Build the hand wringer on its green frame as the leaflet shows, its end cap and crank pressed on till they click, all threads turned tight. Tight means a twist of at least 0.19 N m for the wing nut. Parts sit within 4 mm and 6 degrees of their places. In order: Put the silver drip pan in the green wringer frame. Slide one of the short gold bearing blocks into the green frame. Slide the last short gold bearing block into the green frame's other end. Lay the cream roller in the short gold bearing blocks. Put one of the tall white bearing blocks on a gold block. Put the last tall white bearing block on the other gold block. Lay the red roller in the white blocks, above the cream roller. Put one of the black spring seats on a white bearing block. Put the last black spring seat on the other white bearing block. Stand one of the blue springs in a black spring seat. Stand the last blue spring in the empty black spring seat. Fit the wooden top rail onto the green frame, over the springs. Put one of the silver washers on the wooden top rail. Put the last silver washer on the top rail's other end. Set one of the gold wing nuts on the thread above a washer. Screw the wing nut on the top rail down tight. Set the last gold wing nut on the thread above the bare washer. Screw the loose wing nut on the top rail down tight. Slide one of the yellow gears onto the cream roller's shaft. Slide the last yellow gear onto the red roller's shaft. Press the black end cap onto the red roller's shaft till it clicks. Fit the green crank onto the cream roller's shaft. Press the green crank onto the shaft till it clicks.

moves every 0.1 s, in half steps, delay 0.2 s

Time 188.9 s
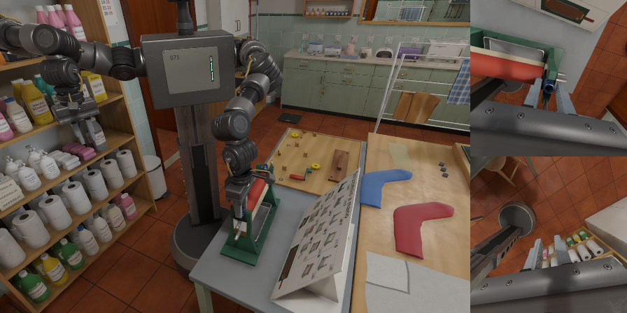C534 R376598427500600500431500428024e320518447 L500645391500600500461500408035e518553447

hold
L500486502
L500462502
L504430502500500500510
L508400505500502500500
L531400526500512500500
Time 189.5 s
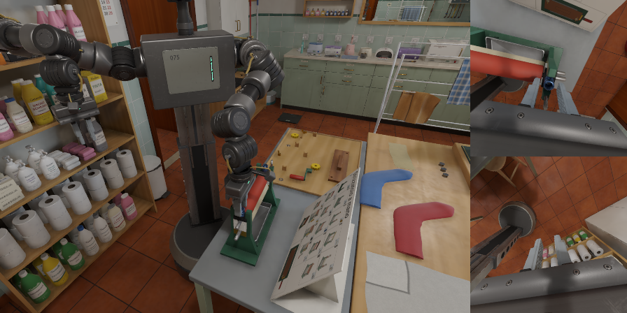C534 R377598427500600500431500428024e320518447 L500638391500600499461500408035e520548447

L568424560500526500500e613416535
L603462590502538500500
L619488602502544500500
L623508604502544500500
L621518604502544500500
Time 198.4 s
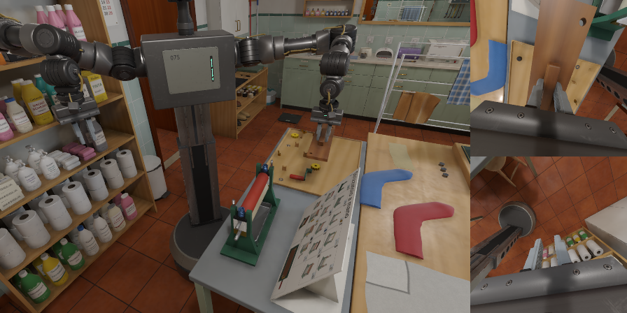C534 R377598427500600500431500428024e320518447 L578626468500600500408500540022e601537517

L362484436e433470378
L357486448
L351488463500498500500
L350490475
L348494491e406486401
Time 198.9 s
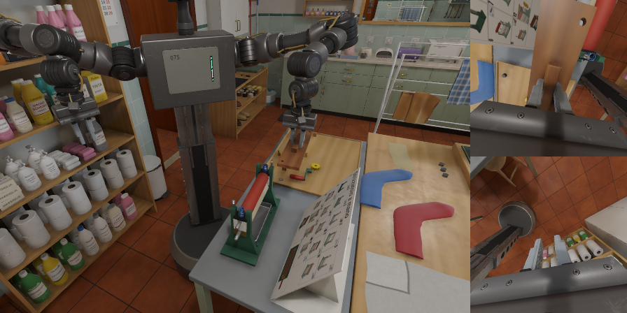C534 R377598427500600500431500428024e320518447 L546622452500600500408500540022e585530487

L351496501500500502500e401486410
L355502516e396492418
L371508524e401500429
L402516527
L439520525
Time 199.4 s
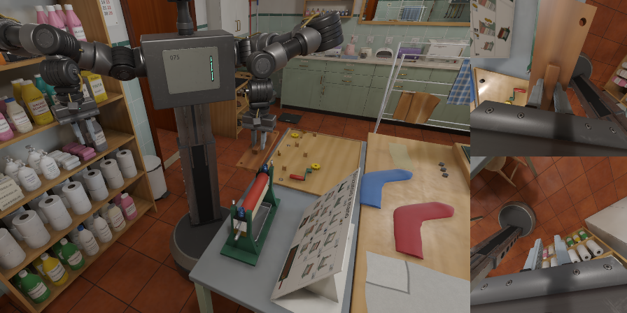C534 R376598427500600500431500428024e320518447 L510621451500600500408500538022e561528466

L474516515
L493508507
hold
hold
hold
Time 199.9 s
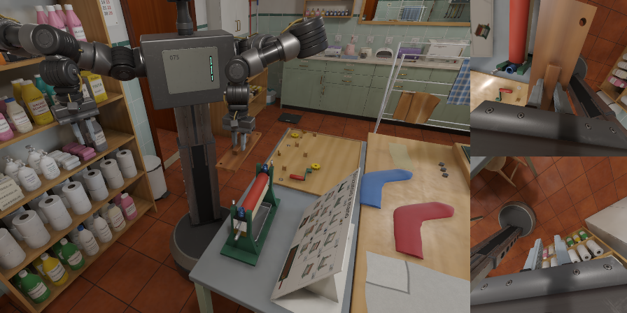C534 R377598427500600500431500428024e320518447 L499625455500600500408500539022e554530461

hold
hold
hold
hold
hold
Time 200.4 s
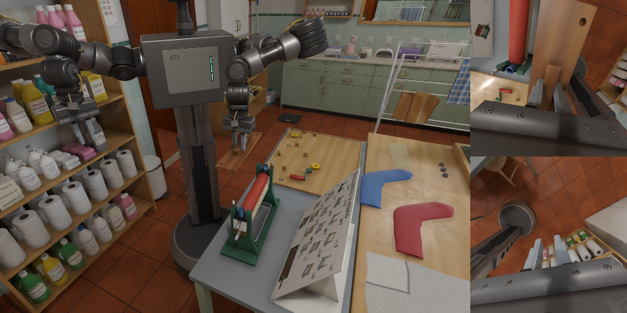C534 R376598427500600500431500428024e320518447 L499625455500600500408500539022e554530461

L507498475
L514498447
L523498420
L528498409
L533498399e496502498
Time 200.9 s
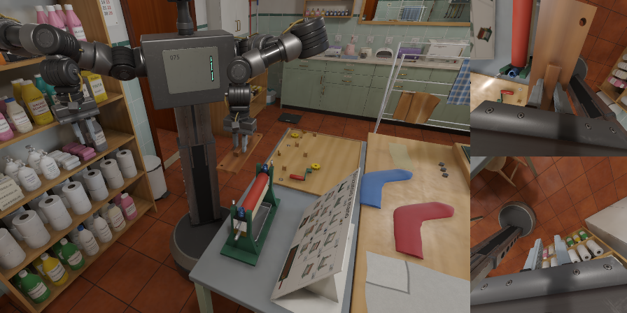C534 R376598427500600500431500428024e320518447 L501625449500600500408500539022e555531461

L533498399e489498495
L529498401
L526500408
L520510428
L513520453
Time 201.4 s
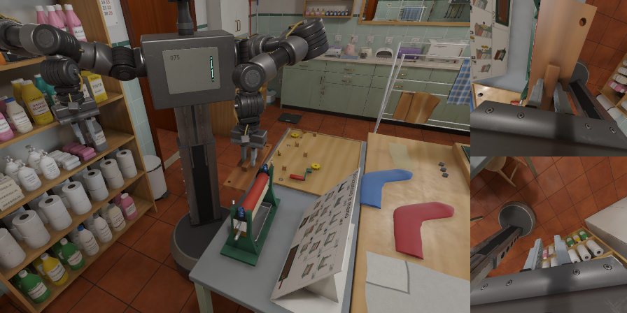C534 R377598427500600500431500428024e320518447 L508625425500600501408499539022e552532459

L506516479498500500500
hold
L500498502
hold
hold
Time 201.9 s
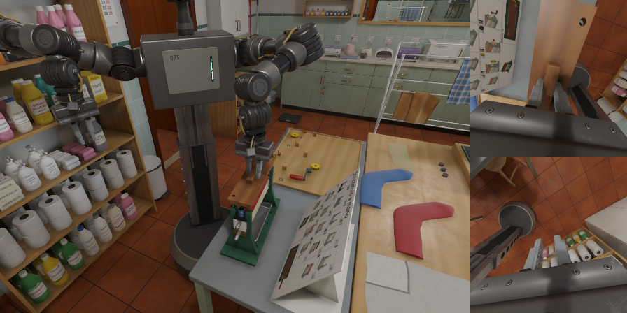C534 R377598427500600500431500428024e320518447 L511628416500600500408500539022e550534457

hold
hold
L502508500
L502518500
L502528500
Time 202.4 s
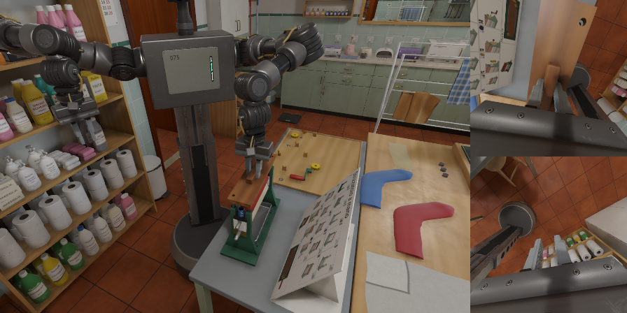C534 R377598427500600500431500428024e320518447 L510628416500600500408500539022e550534457

L500530500
L500530500
L500530500
L500526500
hold
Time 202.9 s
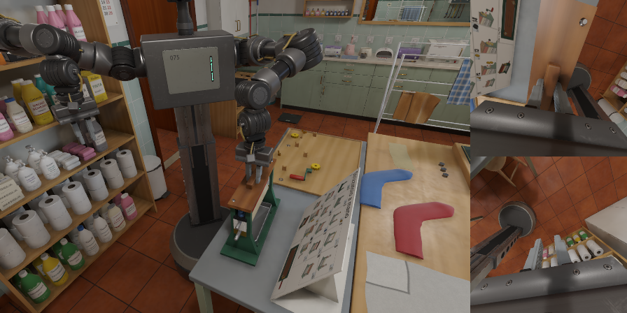C534 R376598427500600500431500428024e320518447 L511633416500600500408500539022e550538456

hold
hold
hold
L498514498
L498504498
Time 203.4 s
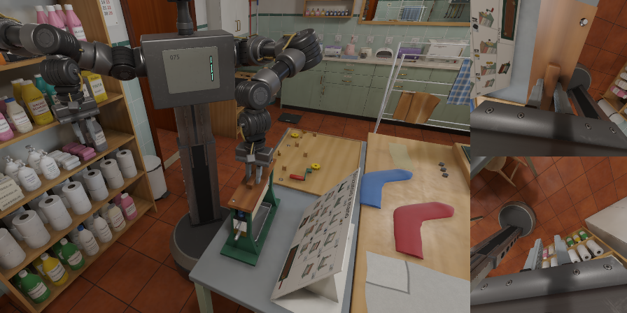C534 R376598428500600500431500428024e320518447 L511633416500600499408500538022e550539456

L500502498
L502502498
L504502500
L506502505500500498500
L503502506
L501502506
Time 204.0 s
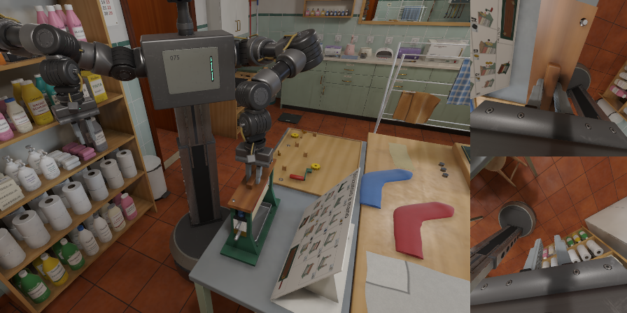C534 R376598427500600500431500428024e320518447 L511633416499600500408500538022e550538457

L498502504
L496502504
L494502501
L494502499
L496502496
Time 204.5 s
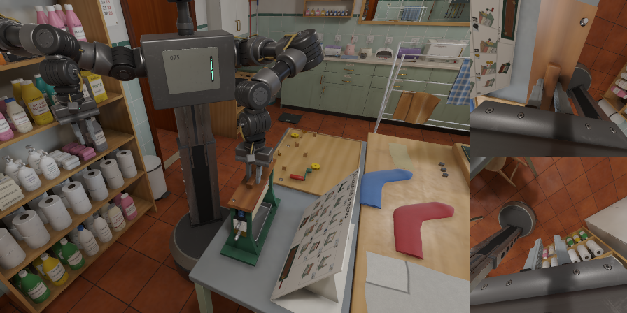C534 R377598427500600500431500428024e320518447 L511633417500600499408500538022e550538457

L501500494
L502498498
L504496502
hold
hold
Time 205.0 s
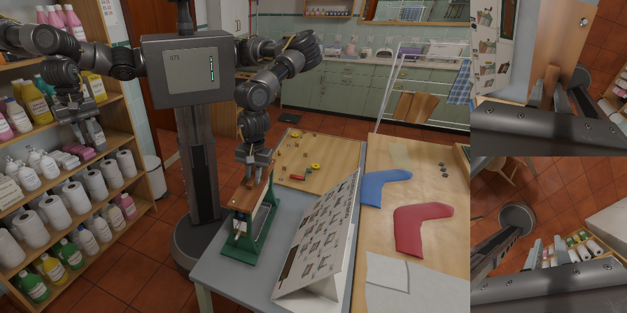C534 R377598427500600500431500428024e320518447 L510634416500600500408500538022e549539456

hold
L500510500
L500518500
L500518502
hold
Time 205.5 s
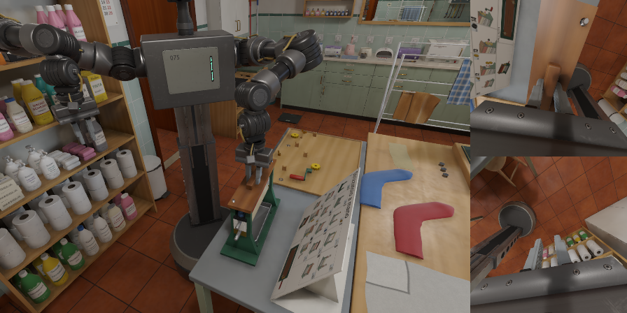C534 R376598427500600500431500428024e320518447 L511636416500600500408500538022e550540456

hold
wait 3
L500500500500500500513
hold
hold
hold
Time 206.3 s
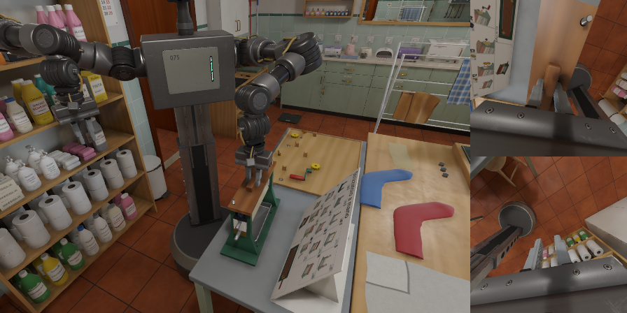C534 R377598427500600500431500428024e320518447 L511637416500600500408500538022e550541456

hold
hold
hold
hold
L500488500
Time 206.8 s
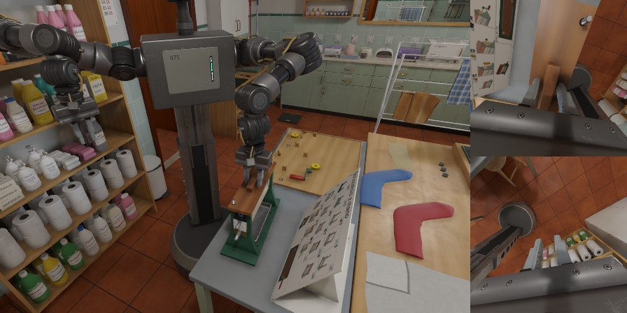C534 R376598427500600500431500428024e320518447 L510637417500600500408500538035e550541456

L500464500
L508444517500500500505
L525436547e543448533
L545446586500502500500e573450552
L562456612e593458569
L576474627e604474580
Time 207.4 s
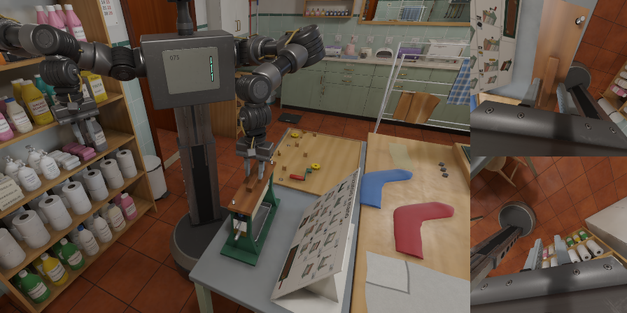C534 R376598427500600500431500428024e320518447 L513627422500600499408500538040e557532462

L586488630502502500500
L584508628502504500500
L580526628
L572546627502502500500
L565562624502502500500
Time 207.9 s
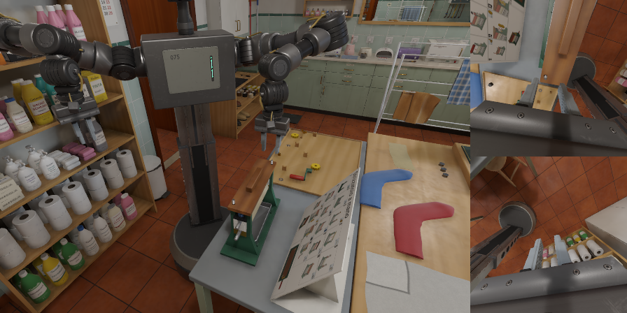C534 R377598427500600500431500428024e320518447 L531623451500600499409500541040e581530483

L556580615e562564573
L547598606e551578564
L534616588500502500500e539594551
L524630573
L518634554e519620542
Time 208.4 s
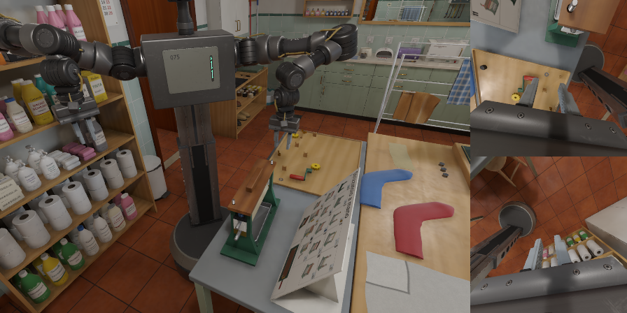C534 R377598427500600500431500428024e320518447 L545641478500600499409500542040e596547500

L512632536e510618537
L508612519e500590522
L503586508e493562509
L500552500e496534504
L498524500e496520504
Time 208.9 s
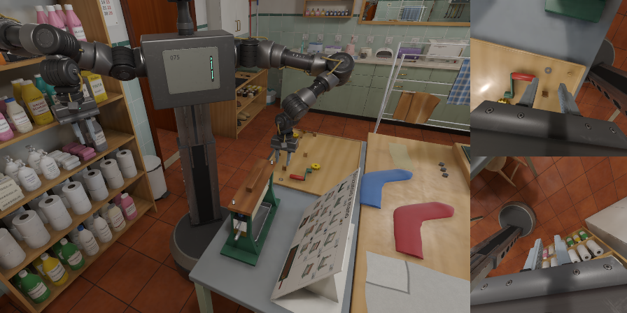C534 R377598427500600500431500428024e320518447 L549671489500600500410500543040e598570506

L500506500500500500500
L500500500
hold
hold
hold
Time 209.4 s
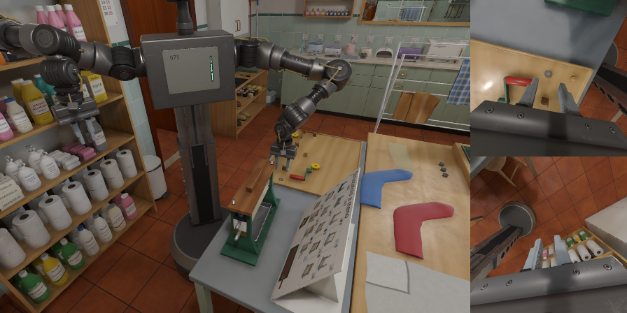C534 R376598427500600500431500428024e320518447 L549676489500600500410500543040e598572506

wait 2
L500526500
L500554502
L502570502500502500500
L502562500
L500548498
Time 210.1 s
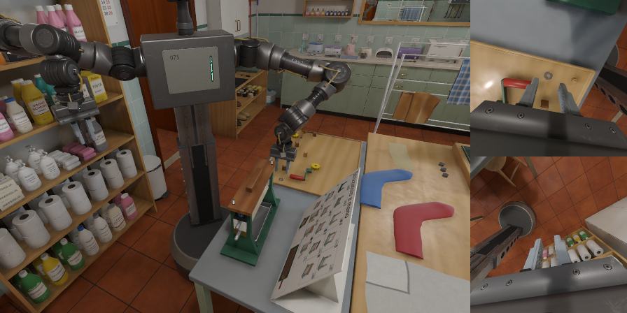C534 R376598427500600500431500428024e320518447 L548682489500600500410500543040e597578506

L498534500
L500518500
hold
L500504500500500500496
hold
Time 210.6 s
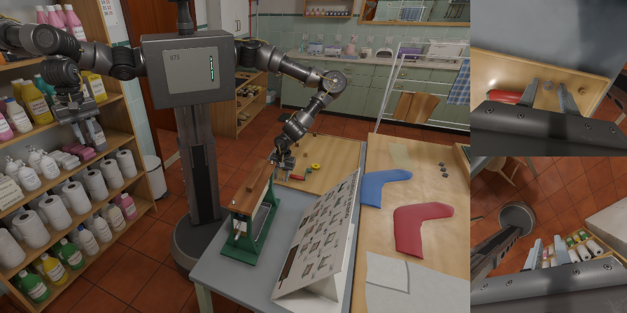C534 R376598427500600500431500428024e320518447 L549691489500600500410500543040e595582506

hold
L500504502500500500496
L502504502500500500496
L502504502500500500496
L502504500500500500496
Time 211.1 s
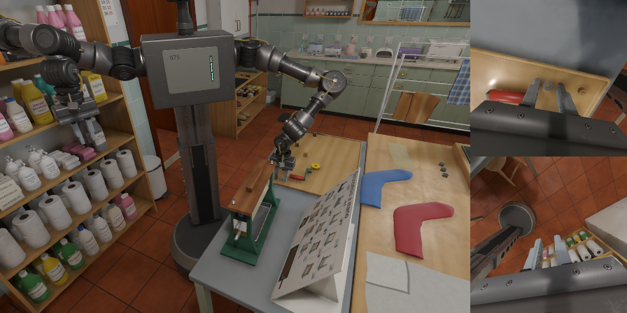C534 R376598427500600500431500428024e320518447 L548691489500600500410500544032e595583506

L502504500500500500496
L502504500500500500496
L500504500500500500496
L500504500500500500496
L500504500500500500496
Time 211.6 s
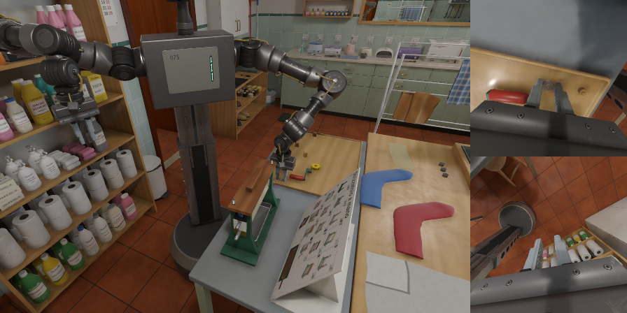C534 R376598427500600500431500428024e320518447 L549691489500600500410500544022e595583506

hold
L502504500500500500496
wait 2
L502476500500498500490
L500444500
L500404498e516436498
L496382496e515422492
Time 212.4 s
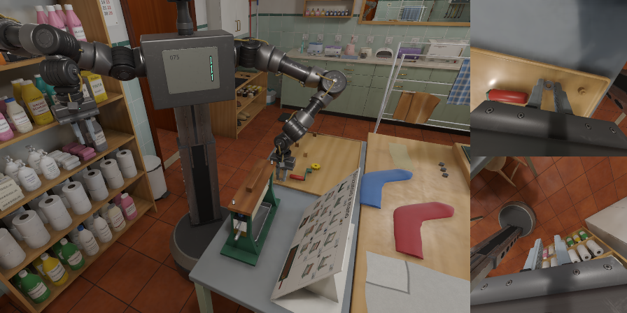C534 R377598427500600500431500428024e320518447 L549688489500600500410500543021e596580507

L495364489500498500500e511406487
L492358479500494500500
L491358469502492500500
L489358456502490498500
L482362442502486498500
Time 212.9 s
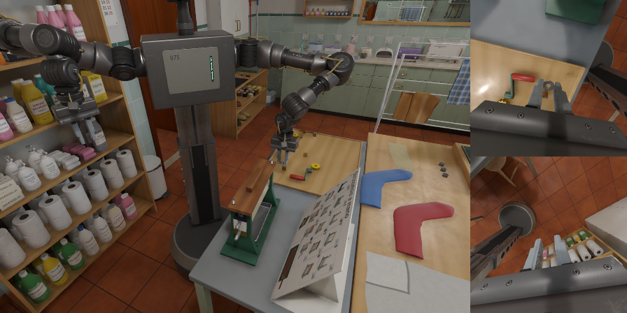C534 R376598427500600500431500428024e320518447 L548659486499600499409500541021e599559505

L474370431502482498500e467386452
L463382417502478500500e450376444
L456392407502474500500e440386441
L447408397500470500500e433412436
L438420388500466500500e425434429
